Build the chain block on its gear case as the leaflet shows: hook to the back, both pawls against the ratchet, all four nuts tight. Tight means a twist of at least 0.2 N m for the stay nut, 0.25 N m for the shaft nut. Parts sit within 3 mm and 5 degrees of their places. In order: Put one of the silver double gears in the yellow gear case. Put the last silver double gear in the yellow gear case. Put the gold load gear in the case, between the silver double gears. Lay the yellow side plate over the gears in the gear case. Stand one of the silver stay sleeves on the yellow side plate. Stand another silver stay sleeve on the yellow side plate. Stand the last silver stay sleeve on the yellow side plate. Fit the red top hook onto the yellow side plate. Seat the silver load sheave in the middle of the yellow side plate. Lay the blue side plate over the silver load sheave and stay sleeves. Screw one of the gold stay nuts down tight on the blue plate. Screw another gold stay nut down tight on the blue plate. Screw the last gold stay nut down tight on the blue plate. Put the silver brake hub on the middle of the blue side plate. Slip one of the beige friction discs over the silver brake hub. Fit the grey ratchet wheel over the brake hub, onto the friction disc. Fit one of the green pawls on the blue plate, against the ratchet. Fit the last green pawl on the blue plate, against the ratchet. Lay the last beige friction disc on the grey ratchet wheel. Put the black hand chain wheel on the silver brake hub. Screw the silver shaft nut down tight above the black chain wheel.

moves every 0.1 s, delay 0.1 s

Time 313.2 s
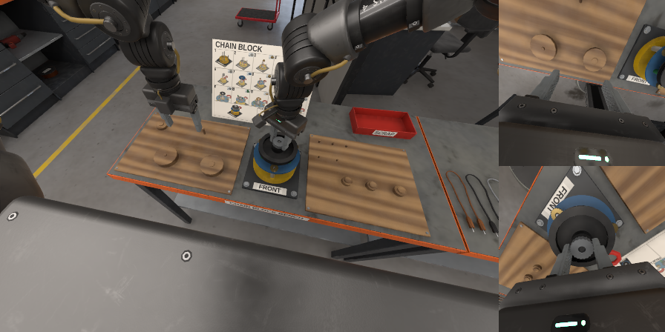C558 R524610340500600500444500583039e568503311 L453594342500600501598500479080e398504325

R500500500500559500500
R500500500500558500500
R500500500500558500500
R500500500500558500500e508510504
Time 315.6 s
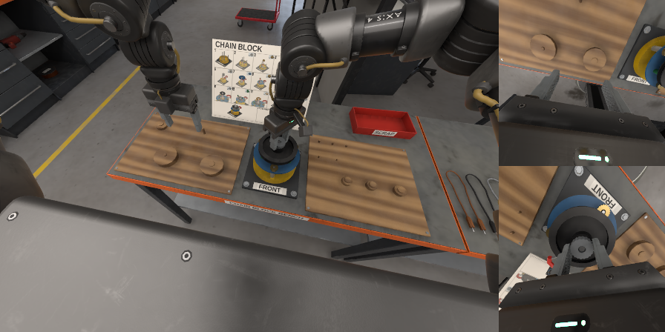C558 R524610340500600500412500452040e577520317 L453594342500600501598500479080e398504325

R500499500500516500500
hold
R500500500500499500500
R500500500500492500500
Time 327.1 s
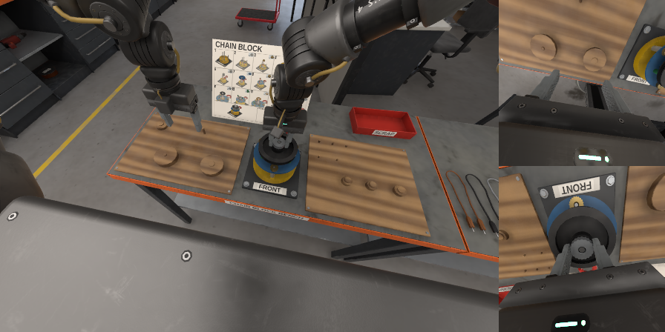C558 R524611340500600500401500515039e563500310 L453594342500600501598500479080e398504325

R500499500500559500500
R500499500500560500500
R500499500500560500500
R501499500500560500500
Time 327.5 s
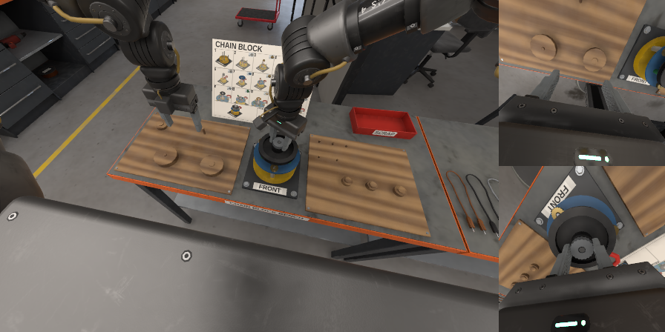C558 R524611340500600500433500574039e567503311 L453594342500600501598500479080e398504325

R501499500500560500500
R501499500500561500500
R501499500500560500500e508510504
R501499500500560500500
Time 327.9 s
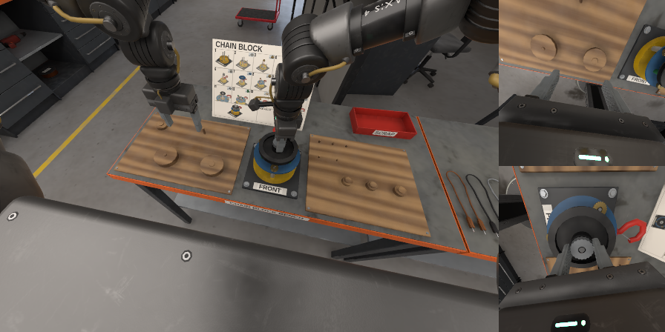C558 R524611340500600500509500600039e571508314 L453594342500600501598500479080e398504325

R501499499500560500500
R501499499500560500500
R500499499500560500500
R500499499500560500500e504510503
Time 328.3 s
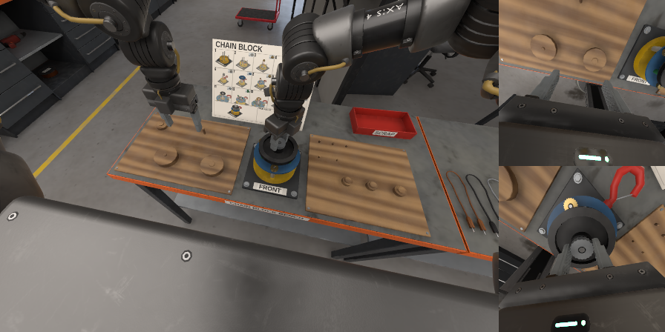C558 R524611340500600500585500552039e575515316 L453594342500600500598500479080e398504325

R500499499500560500500
R500499499500560500500
R500499499500561500500
R500499499500560500500e501504501
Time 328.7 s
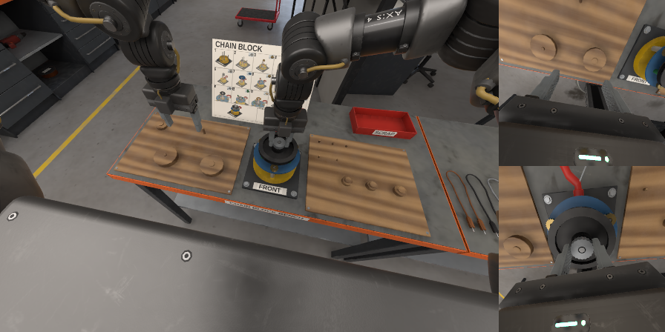C558 R524611340500600500596500473039e577519317 L453594342500600500598500479080e398504325

R500499499500560500500e500499500
R500499499500560500500
R499498499500560500500e500500500
R499498499500560501500e499500500
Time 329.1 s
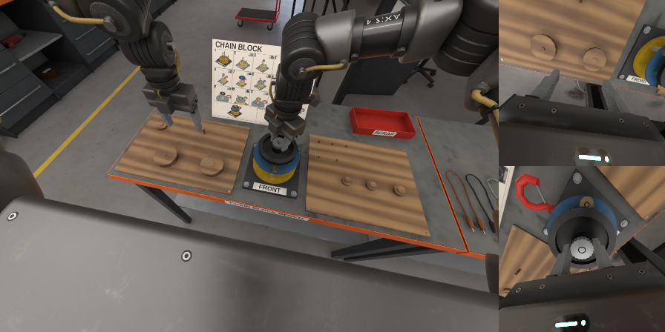C558 R524611340500600500554500416039e577520318 L453594342500600501598500479080e398504325

R499498499500560501500e499497499
R499498499500560500500e501497499
R499498500500560500500e500499500
R499498500500560500500e499499500
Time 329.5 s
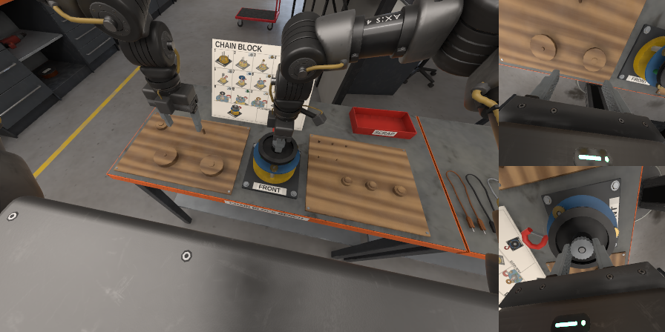C558 R524611340500600500475500403039e577519317 L453594342500600501598500479080e398504325

R499498500500561500500e501501500
R499498500500556500510
R499498500500538500500
hold
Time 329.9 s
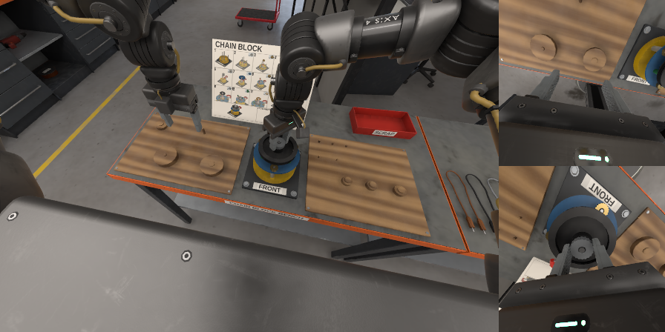C558 R524611340500600500413500451039e577521318 L453594342500600501598500479080e398504325

hold
R501501500500499500500
R501501500500492500500
R501501500500483501500
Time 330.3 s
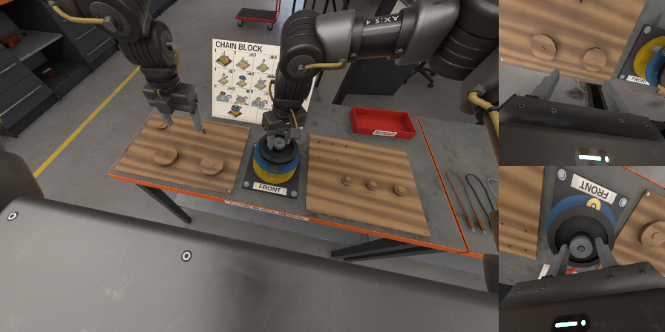C558 R524611340500600500407500463049e577521318 L453594342500600501598500479080e398504325

R500501499500466501500e498492498
R500500500500451500500
R500499500500443500500
R500500499500441500500
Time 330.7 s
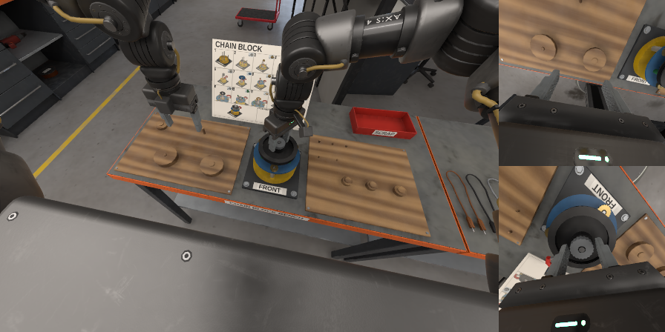C558 R524611340500600500430500429049e577519317 L453594342500600501598500479080e398504325

R500500500500441500500e494486496
R500500500500441500500
R500499500500441500500
R500500499501441500500
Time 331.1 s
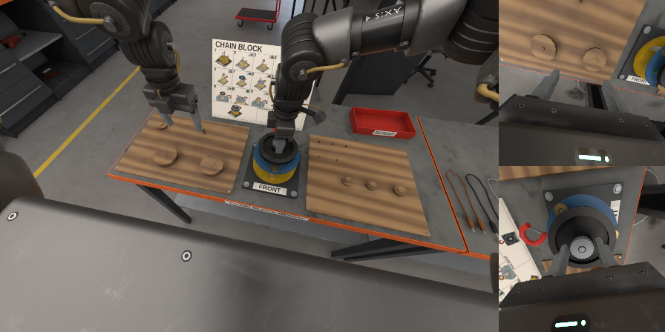C558 R524611340500600499503499400049e574514316 L453594342500600501598500479080e398504325

R500500499500441501500e493486495
R500500500500441500500
R500499500500440500500
R500499500500441500500
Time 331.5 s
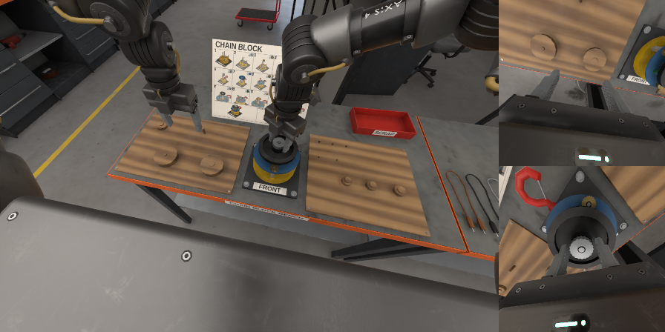C558 R524611340500600500575500434049e571509314 L453594342500600501598500479080e398504325

R500499500500441500500
R500500500500441500500e490487494
R500500500500441501500e494491496
R500500500500441501500e498495498
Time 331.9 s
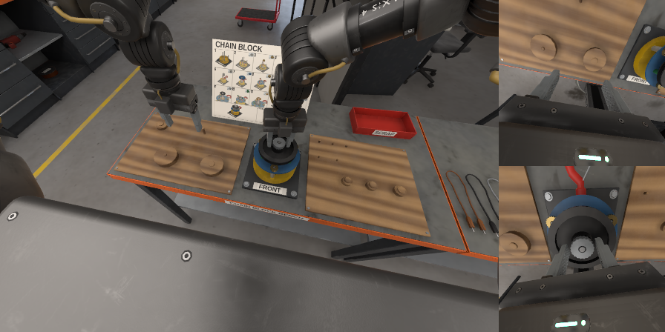C558 R524611340500600500598500519049e567504312 L453594342500600501598500479080e398504325

R501500500500441500500e503502501
R501500500500441500500
R500500500500441500500e502501500
R500499499500440500500
